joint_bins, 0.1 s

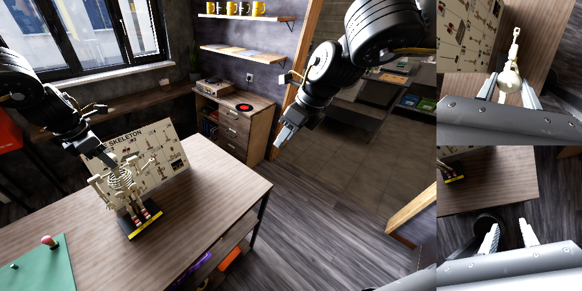R joints 144 49 -120 126 -69 24 137, 457 -298 441, 23 13 -97, 50 -87 0, 41. L joints 116 31 -110 94 -67 20 97, 593 202 360, 14 -22 -97, -85 -53 0, 47. Torso joints 863. Base. Camera 133 -23 730, 75 -20 -63, -26 -97 0

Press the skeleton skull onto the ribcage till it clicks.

128 128 128 128 128 128 128 95 128 128 128 128 128 128 128 143 128 128 128 128
